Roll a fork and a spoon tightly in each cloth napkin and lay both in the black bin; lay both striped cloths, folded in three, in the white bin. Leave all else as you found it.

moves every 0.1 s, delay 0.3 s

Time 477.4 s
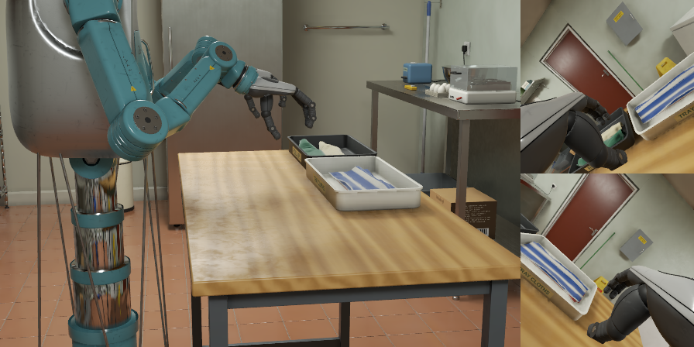C512 R522561658534594504593466511059t515510624i522584625m504584625e446552596 L512560745533594510410534473059t515491624i521416625m504416625e424557777

hold
hold
hold
hold
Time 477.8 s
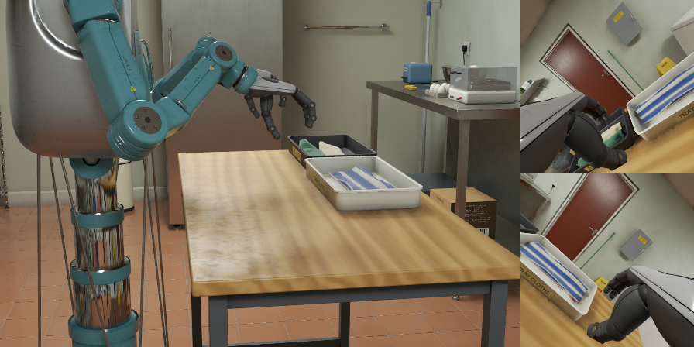C512 R522561658534594504593466511059t515510624i522584625m504584625e446552596 L512560745533594510410534473059t515491624i521416625m504416625e424557777

done
